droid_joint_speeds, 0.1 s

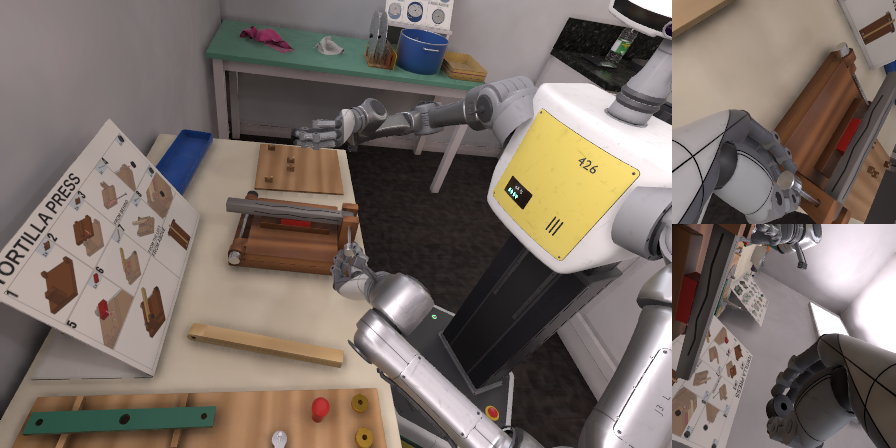R joints -16 56 3 126 -60 5 40, 526 -352 245, 99 -15 -6, 16 96 24, 21, tips 15 31 134, 26 68 135, 6 70 135, -12 47 60. L joints 41 36 -50 103 -96 53 -73, 471 -92 107, -35 -93 -10, -46 8 88, 17, tips 16 -35 134, 26 -68 135, 7 -68 135, -12 -47 60. Torso joints 685. Base. Camera 751 352 663, -34 -65 -68, -93 33 15

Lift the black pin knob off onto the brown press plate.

[0.56, 1.26, -1.18, 0.24, 1.39, -1.55, 0.88, 0.94, 0.000, 0.009, 0.000, 0.000, 0.000, 0.000, 0.000, 0.000, 0.000, 0.000, 0.000, 0.000, -0.15, 0.09, 0.05, 0.15, -0.25, -0.31, -0.33, 0.98, 0.000, 0.000, 0.000, -0.005, -0.010, 0.000, 0.000, 0.000, 0.000, 0.000, 0.000, 0.000, -0.002, 0.000, 0.000, 0.00]
